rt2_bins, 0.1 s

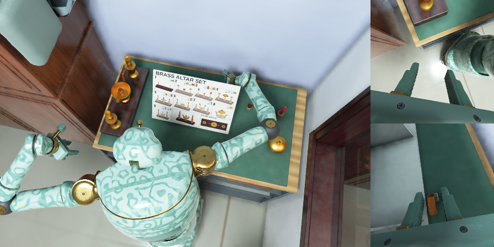R 547 -424 72, 30 62 -73, 90 -44 0, 31. L 331 298 268, 14 -26 -95, -88 -48 0, 47. Base. Camera -107 -131 1444, 34 -6 -94, -23 -97 -2

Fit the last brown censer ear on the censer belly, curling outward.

0 128 128 128 128 128 128 255 128 128 128 128 128 128 145 128 128 128
